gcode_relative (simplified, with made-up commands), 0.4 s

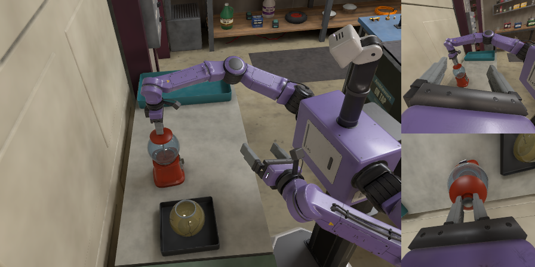R 624 -400 302, 0 0 -100, 27 96 0, 25. L 414 78 558, 7 -99 -7, -92 -4 -38, 94. Base. Camera 735 632 1222, -19 -70 -69, -95 32 -6

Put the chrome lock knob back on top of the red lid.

T1 G91 G1 X-0.1 Y0.1 Z-0.1 A0.1 B0.0 C-0.1 S35.8
